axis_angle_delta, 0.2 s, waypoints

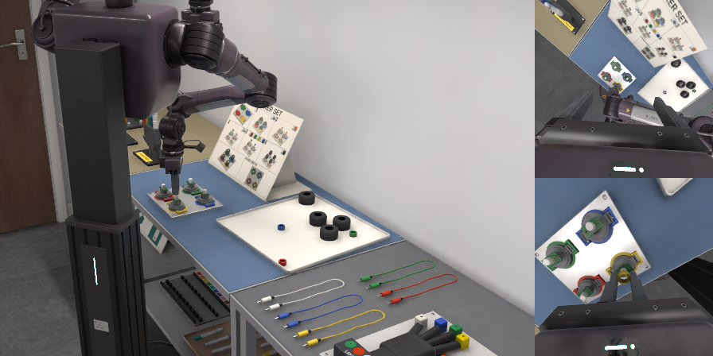R 283 -14 79, 0 0 -100, -93 -37 0, 22. L 440 -49 501, 0 0 -100, 0 -100 0, 110. Base. Camera -1547 -992 971, 87 32 -38, 34 -94 0

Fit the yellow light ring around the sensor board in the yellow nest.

right position: 0.1 0.0 -0.9; gripper: 0.0
left position: 0.0 0.0 0.0; rotation: 0.78 -0.63 0.00 0.1
base: 0.0 0.0 0.0
